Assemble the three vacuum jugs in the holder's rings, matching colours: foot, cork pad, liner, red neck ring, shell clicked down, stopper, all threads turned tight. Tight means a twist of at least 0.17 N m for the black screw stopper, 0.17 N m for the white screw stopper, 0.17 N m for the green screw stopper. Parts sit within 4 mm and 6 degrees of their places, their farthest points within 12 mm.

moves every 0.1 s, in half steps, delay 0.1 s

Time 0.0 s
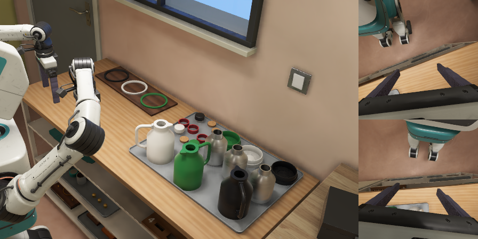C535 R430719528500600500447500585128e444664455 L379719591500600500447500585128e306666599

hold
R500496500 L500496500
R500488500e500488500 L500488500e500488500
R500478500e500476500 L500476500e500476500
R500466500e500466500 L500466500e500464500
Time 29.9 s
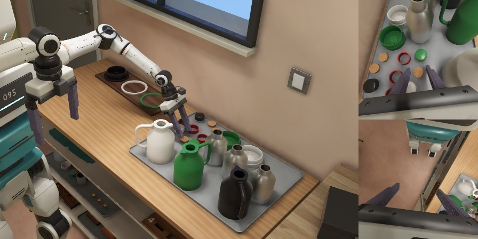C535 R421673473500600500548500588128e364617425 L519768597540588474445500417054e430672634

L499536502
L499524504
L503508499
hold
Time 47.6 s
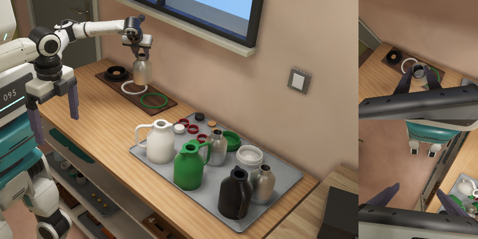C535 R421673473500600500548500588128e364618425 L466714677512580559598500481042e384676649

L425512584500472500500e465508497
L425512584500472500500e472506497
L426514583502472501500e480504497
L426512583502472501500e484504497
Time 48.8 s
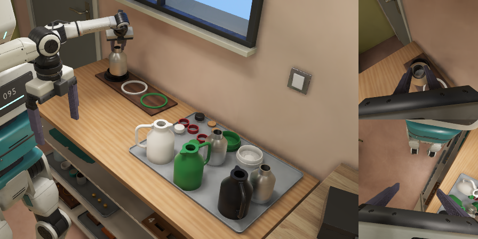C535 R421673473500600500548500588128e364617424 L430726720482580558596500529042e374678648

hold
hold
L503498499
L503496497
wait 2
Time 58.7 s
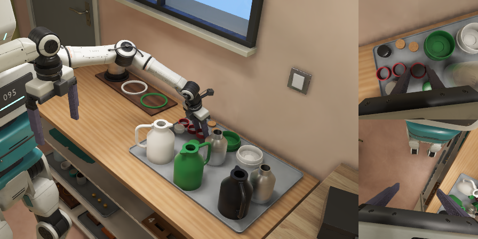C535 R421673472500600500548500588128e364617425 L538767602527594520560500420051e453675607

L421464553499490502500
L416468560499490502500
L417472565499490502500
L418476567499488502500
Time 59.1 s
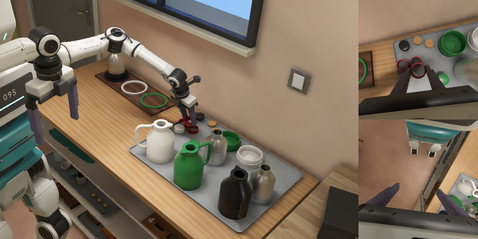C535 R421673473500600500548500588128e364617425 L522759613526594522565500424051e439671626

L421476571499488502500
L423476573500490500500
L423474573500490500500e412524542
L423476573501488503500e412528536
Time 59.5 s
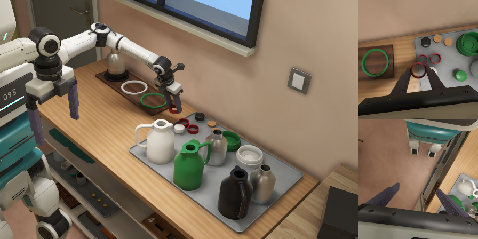C535 R421673473500600501548500588128e364617425 L507754626524594523571499429051e421673640

L424476574501488503500e417526527
L426476576502490501500e417522521
L428476577500490500500e419520515
L427476579499488502500e423516510
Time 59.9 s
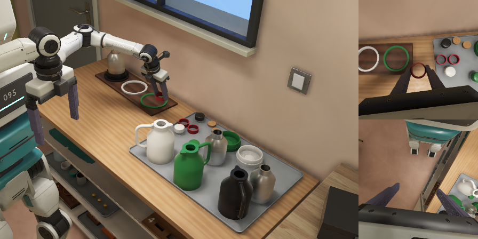C535 R421673473500600500548500588128e364617425 L489748645522594526577500436051e402679647

L429476579499488502500e429512505
L431474578502490501500e434512501
L431474580502490501500
L433476581500490500500
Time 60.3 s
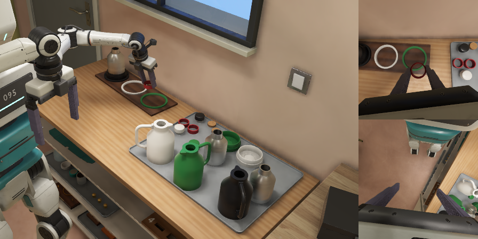C535 R421673473500600500548500588128e364617425 L475743660520594526581499442051e386682648

L432476583500488500500e449502495
L432474583502488501500e460504495
L434474583502490501500
L436476584502490501500
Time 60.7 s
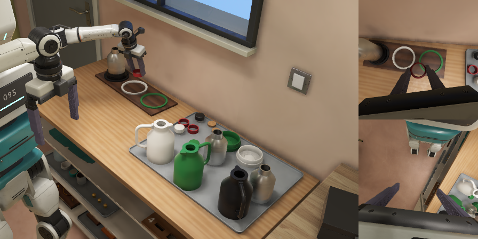C535 R421673473500600500548500588128e364617425 L459737680517594528586499449051e374683648

L438476585500490500500e480492497
L437476586500490500500e486496497
L439476587502488501500e494490500
L441476588502488501500e501484503
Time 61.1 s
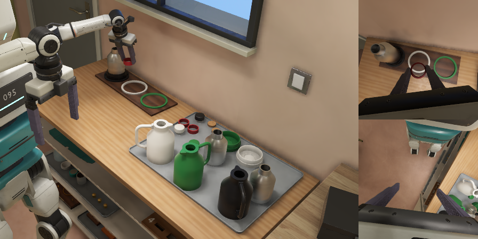C535 R421673473500600500548500588128e364617425 L445731699515595529589499455051e369681647

L443476588502490501500e508484503
L445478589502490501500
L448482592502490501500
L454488592502490501500
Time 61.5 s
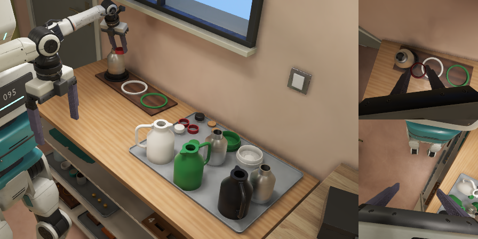C535 R421673473500600500548500588128e364617425 L433726719513595530593499463051e371677648

L466494577504492501500
L479502556504494501500
L491512533
L498520512
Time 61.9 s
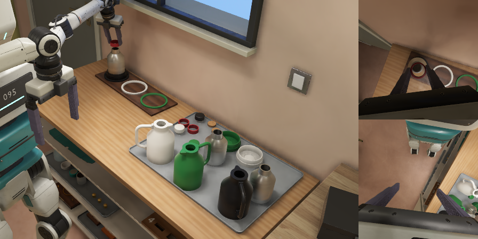C535 R421673473500600500548500588128e364617424 L425725735511595531595499468051e382672649

L501516503
hold
hold
L502500501
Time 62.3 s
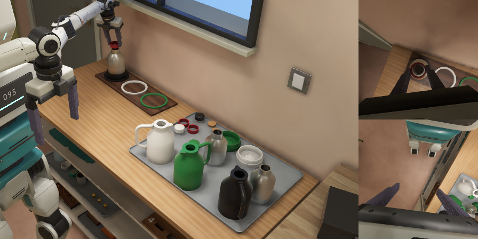C535 R421673473500600500548500588128e364617425 L425728737511594532595500469051e384673649

hold
hold
L500502500
L499506502
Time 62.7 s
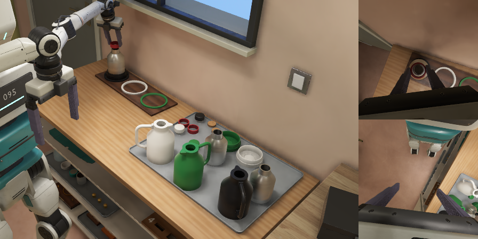C535 R421673473500600500548500588128e364617425 L425728737511594532595500469051e384673649

L499510502
L500514500
L500518500
L500518500
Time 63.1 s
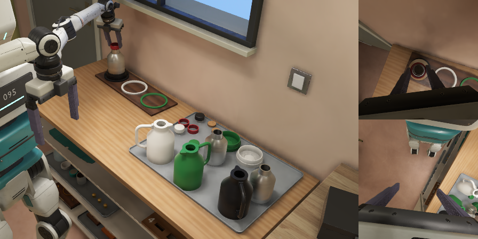C535 R421673473500600500548500588128e364617425 L425731737511594532595500469051e384674649

L500516500
L500514500
hold
hold
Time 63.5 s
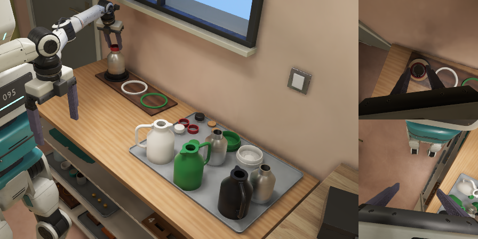C535 R421673472500600501548499588128e364617425 L425733737511594532595500469051e384675649

hold
L500518500
L499526502
L501532503
L501538503
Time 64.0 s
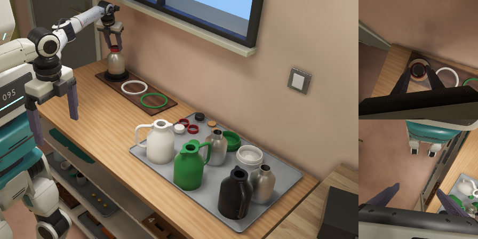C535 R421673472500600501548499588128e364617425 L425734737511594532595500469051e384676649

L501538503
L501532503
L501530503
L501528504
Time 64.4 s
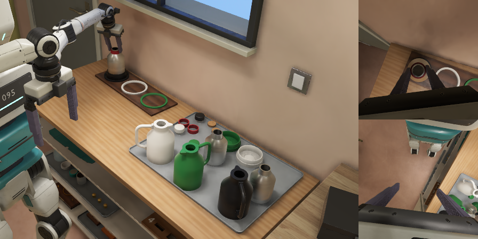C535 R421673471500600501548499588128e364617425 L425737737511594533595500469051e385677649

L503510505500500500500
hold
L503510505500500500500
hold
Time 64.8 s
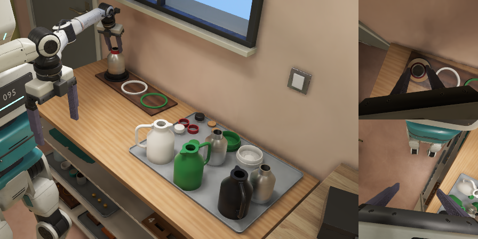C535 R421673472500600501548499588128e364617425 L425737737510594532595500468051e384677649

hold
L503510505500500500515
L503508505
L501496503501500498500
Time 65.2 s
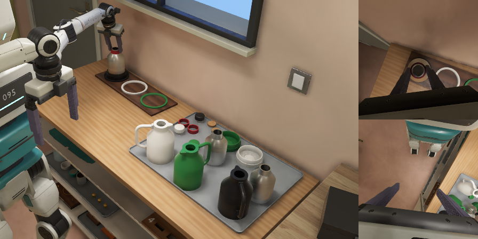C535 R421673472500600501548499588128e364617425 L425737737510594532595500468051e385677649

L502480501
L504458493
L507448479500504500500
L516464453502508501500
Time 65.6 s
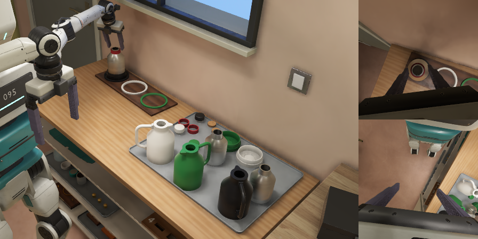C535 R421673473500600500548500588128e364617425 L426731736511594532595500468066e383675649

L526484431503510499540
L538500412501514498540e438524490
L550508403500516500533
L559512402501518498500
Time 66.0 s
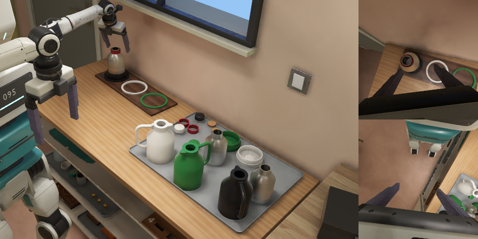C535 R421673473500600500548500588128e364617425 L432728720514593533592500460117e370676648

L562512403501518498500
L568512405501518498500e495518496
L570514405501518498500
L573514409501518498500
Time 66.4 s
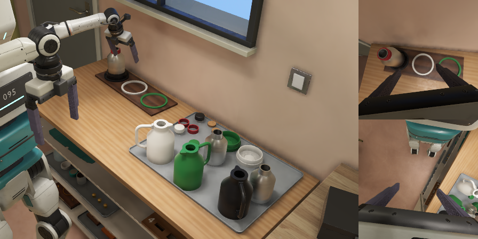C535 R421673473500600500548500588128e364617425 L445730699520592533586500448120e365680646

L574512411501518498500e523502506
L576512414501518498500e535504508
L579512415501518498500e544504508
L581510417501518498500e550500508
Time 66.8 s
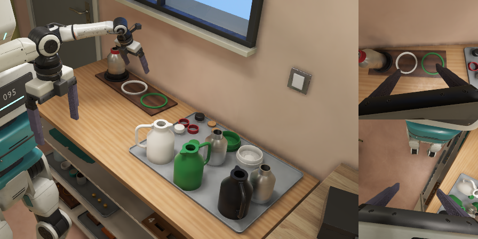C535 R421673473500600500548500588128e364617425 L461733679525592531578500437120e370680647

L582510420501518498500e559500507
L584512421501520498500e561494506
L587512424501518498500e566494503
L589512429501518496500
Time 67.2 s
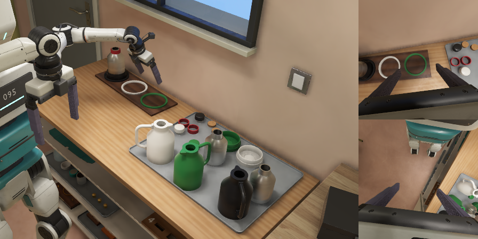C535 R421673473500600500548500588128e364617425 L479735662530591528568500427120e382680648

L594512435501518496500
L591514442501518498500
L587514449501516498500
L567510464501512498500
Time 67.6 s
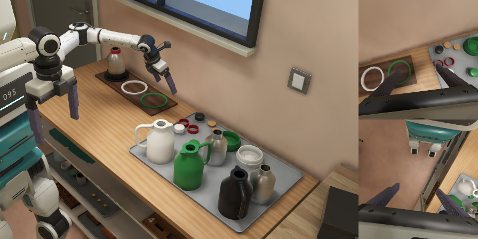C535 R421673473500600500548500588128e364617425 L498738647535590525558500419120e400677647

L544506477501508498500
L521502488
hold
L500500500
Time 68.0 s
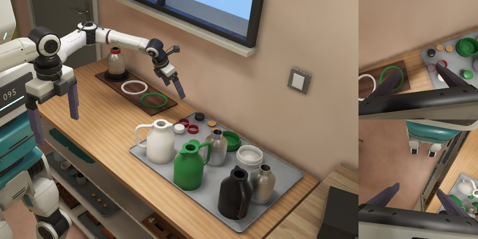C535 R421673473500600500548500588128e364617425 L507739643536590524555500416120e409674645

hold
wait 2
B503500498
B513500488
B529499474
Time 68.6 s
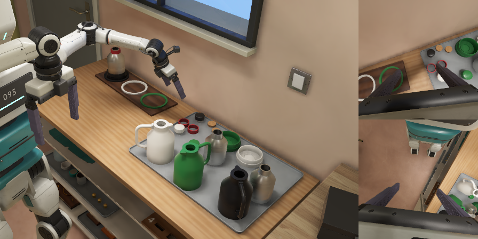C535 R421673472500600500549500587128e365617424 L508739642537590523554500416120e410674644

L506502494 B543498461
L507502492502500501500 B550498455
R501502496 L503500497 B550498455
B542499462
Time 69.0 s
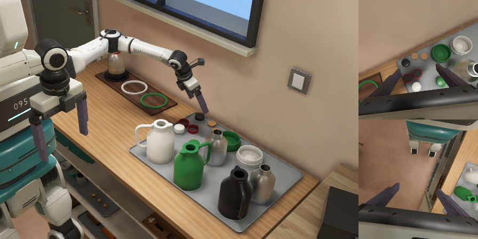C535 R430673456500600500557500582128e368617414 L533739615539590520545500411120e436674628

B529499474
L496498505 B513500490
B510500507
L496500507 B521501524
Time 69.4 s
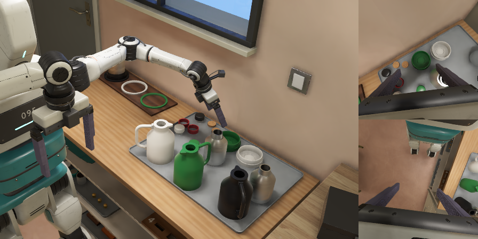C535 R436673441500600501564499577128e370617405 L551739593540590517538501408120e456674613

L501502503 B537501537
R512506496 B548502545
L503502499 B551502546
B546501541
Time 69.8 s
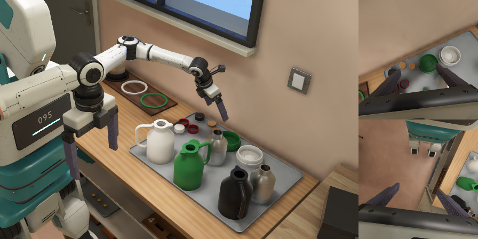C535 R456673440500600500554500584128e392617398 L553739604539590521548500412120e456674613

B534501530
R496498499 L498498499 B517501516
L499498497
hold
